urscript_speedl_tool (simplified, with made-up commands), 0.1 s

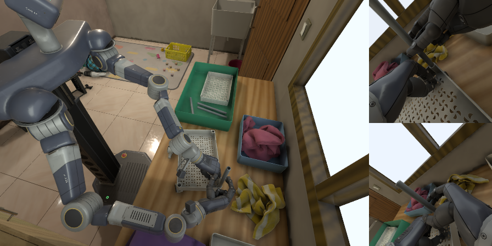R 146 626 251, 30 13 95, 95 4 -30, 30, tips 15 24 124, 24 69 125, 7 69 125, -10 40 66, -21 39 59. L 120 728 295, 13 99 -6, -95 14 27, 0, tips 15 -47 123, 24 -54 126, 7 -55 125, -10 -41 62, -22 -39 57. Base. Camera 788, 1 76 64, 100 -1 0

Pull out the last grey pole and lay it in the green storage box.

right: speedl(in_tool([0.008, 0.020, -0.016, 0.01, 0.15, 0.04]), a=5)
right: rq_move(200)
right: set_thumb([0.005, 0.067, -0.020])
right: set_index([-0.005, -0.023, -0.010])
right: set_middle([-0.005, -0.022, -0.015])
right: set_ring([0.000, 0.000, -0.010])
right: set_little([0.000, 0.000, 0.000])
left: speedl(in_tool([0.000, 0.000, 0.000, 0.00, 0.00, 0.00]), a=5)
left: rq_move(255)
left: set_thumb([0.000, 0.000, 0.000])
left: set_index([0.000, 0.000, 0.000])
left: set_middle([0.000, 0.000, 0.000])
left: set_ring([0.000, 0.000, 0.000])
left: set_little([0.000, 0.000, 0.000])
set_base([0.000, 0.000, 0.00])
